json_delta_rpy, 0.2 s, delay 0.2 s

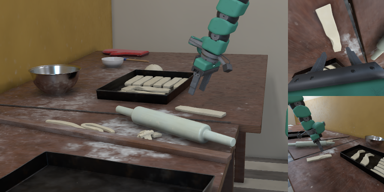R 428 281 86, 35 14 -92, -38 93 0, 63. Camera -888 1278 474, 83 -49 -24, -51 -86 -1

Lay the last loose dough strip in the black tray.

{}
